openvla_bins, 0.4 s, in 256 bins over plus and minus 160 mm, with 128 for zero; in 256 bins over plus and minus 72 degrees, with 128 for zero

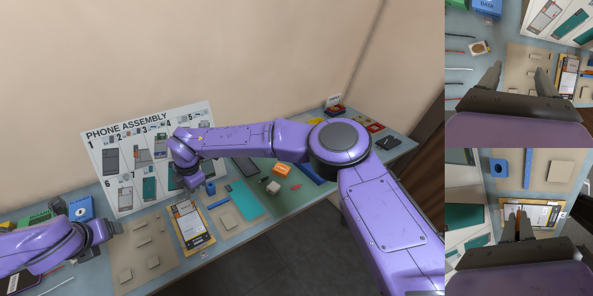R -96 147 668, 0 75 66, 66 50 -56, 11. L -309 230 554, -8 33 94, 89 -40 22, 70. Base. Camera 1449, 0 -75 -66

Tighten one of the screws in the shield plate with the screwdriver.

126 128 128 128 67 73 0 128 128 128 128 128 128 189 128 128 128
